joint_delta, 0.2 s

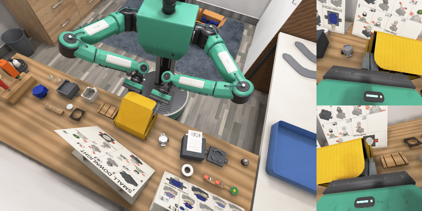R joints 103 25 -116 133 -151 103 124, 544 -104 114, 89 -17 -42, -20 -98 -2, 2. L joints 93 33 -106 132 -165 84 102, 569 63 113, 90 -15 -41, -16 -99 2, 2. Torso joints 513. Base. Camera 965 154 964, -47 -8 -88, -26 97 5

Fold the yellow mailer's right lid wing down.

R501500501499502497496498 L500500499501504497498498
